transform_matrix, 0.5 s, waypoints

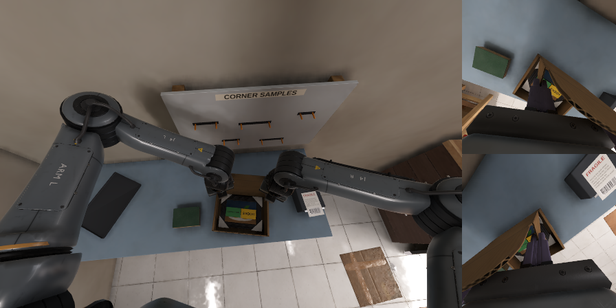R 419 -94 234, 9 -2 -100, -22 -97 0, 2. L 381 106 234, 7 5 -100, 56 -83 0, 2. Base. Head 15 63. Camera 221 17 915, 44 12 -89, 26 -96 0
right matrix: 0.971 -0.224 0.085 0.419 -0.223 -0.975 -0.021 -0.094 0.088 0.001 -0.996 0.234; gripper: 0.002
left matrix: 0.826 0.559 0.073 0.381 0.557 -0.829 0.049 0.106 0.088 0.000 -0.996 0.234; gripper: 0.002
base: 0.000 0.000 0.000
head: 0.266 1.101

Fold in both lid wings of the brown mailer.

right matrix: 0.930 0.358 0.079 0.422 0.356 -0.934 0.037 -0.120 0.087 -0.006 -0.996 0.234; gripper: 0.024
left matrix: 0.996 0.004 0.086 0.375 0.004 -1.000 0.000 0.131 0.086 0.000 -0.996 0.233; gripper: 0.000
head: 0.268 1.101
